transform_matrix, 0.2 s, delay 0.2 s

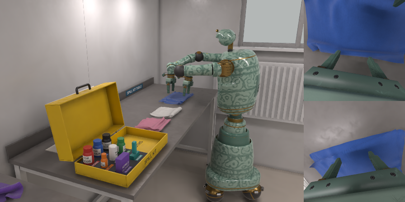R 571 17 60, 0 1 -100, -8 -100 -1, 83. L 419 41 58, 11 1 -99, -6 -100 -2, 83. Base. Camera -260 2138 667, 41 -86 -30, -90 -43 -1
right matrix: 0.997 -0.079 -0.001 0.571 -0.079 -0.997 0.013 0.017 -0.002 -0.013 -1.000 0.060; gripper: 0.083
left matrix: 0.992 -0.059 0.112 0.419 -0.060 -0.998 0.009 0.041 0.112 -0.015 -0.994 0.058; gripper: 0.083
base: 0.000 0.000 0.000

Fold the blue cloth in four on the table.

right matrix: 1.000 -0.008 0.000 0.572 -0.008 -1.000 0.010 0.029 0.000 -0.010 -1.000 0.027; gripper: 0.086
left matrix: 0.992 0.011 0.125 0.422 0.010 -1.000 0.010 0.029 0.125 -0.009 -0.992 0.026; gripper: 0.086
